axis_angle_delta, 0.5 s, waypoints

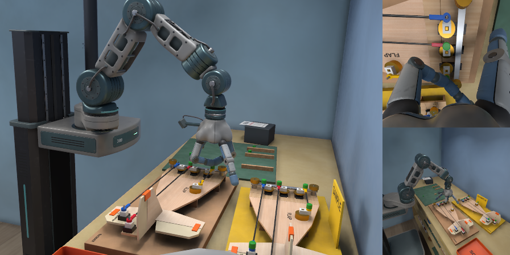R 548 -116 869, 1 0 -100, 66 75 0, 0, tips 0 -6 124, 117 0 144, 0 7 124, -116 0 145. Base. Camera 849 -1126 1254, -34 91 -24, 93 35 4

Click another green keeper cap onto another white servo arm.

position: 0.0 0.1 -2.3; rotation: -0.02 0.99 0.10 0.4; thumb: 0.0 0.3 0.0; index: -1.4 0.0 0.9; middle: 0.0 -0.5 -0.2; ring: 1.3 0.0 0.8
base: 0.0 0.0 0.0
